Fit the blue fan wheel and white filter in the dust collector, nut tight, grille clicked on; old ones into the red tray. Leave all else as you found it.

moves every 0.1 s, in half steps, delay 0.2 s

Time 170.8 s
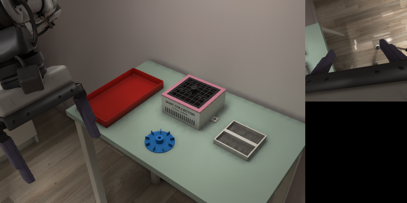C538 R460593331528592474431500427110e426569429

hold
B504500500
B516500500
B531500499
B545500499
B554500499
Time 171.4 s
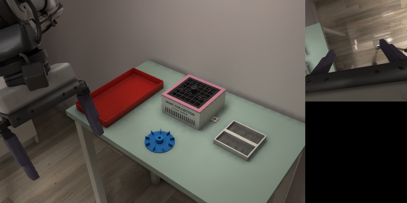C538 R465593334528592474431500427110e431569433

B559500499
B559500498
B554500498
B545500499
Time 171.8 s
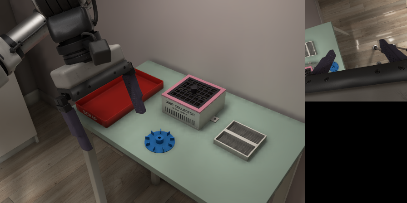C538 R484593349528592474431500428110e450569448

B532500499
B516500500
hold
hold
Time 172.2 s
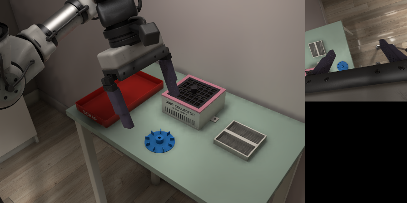C538 R496593359527592473431500428110e462569457

hold
hold
hold
hold
